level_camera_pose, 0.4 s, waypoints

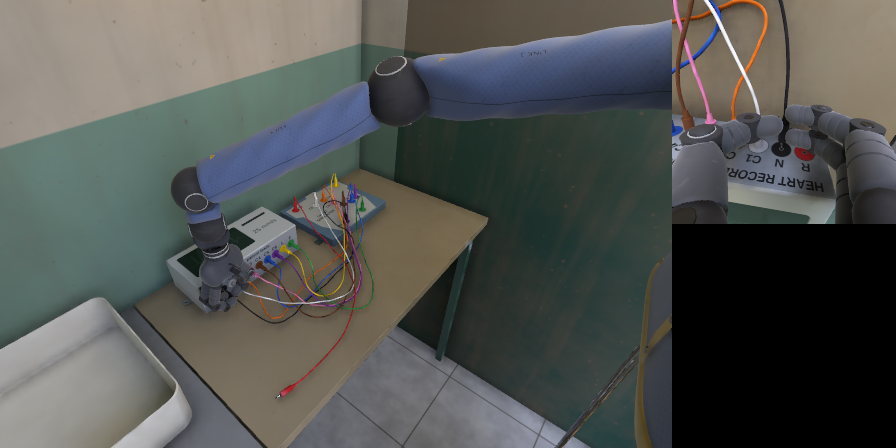R -287 734 665, -1 99 13, -62 9 -78, 2, tips 0 -13 159, 15 10 159, -15 13 161. Base. Camera 778, -1 60 80, 100 2 0
R428683416499599513438509422002t500500500i500500500m500500500 B500500500

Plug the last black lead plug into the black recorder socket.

R427683418498599513438509422000t500514491i500490495m500486493
